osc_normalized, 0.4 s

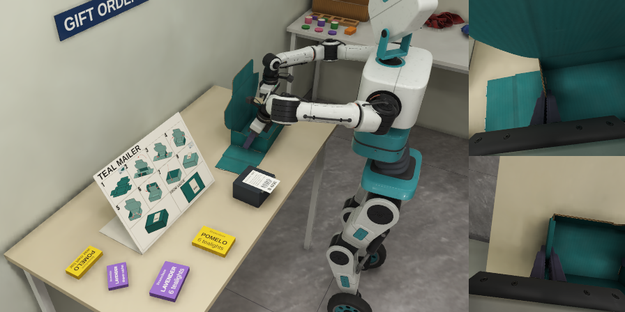R 534 -87 37, 0 0 -100, 1 100 0, 8. L 541 145 21, 39 0 -92, -1 -100 0, 3. Base. Camera -17 1540 1135, 32 -72 -62, -91 -41 0

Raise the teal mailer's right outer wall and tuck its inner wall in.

[0.011, 0.006, 0.038, 0.002, -0.013, 0.001, 0.93, 0.025, 0.019, 0.034, 0.000, -0.033, 0.009, 1.00, 0.000, -0.001, -0.001]
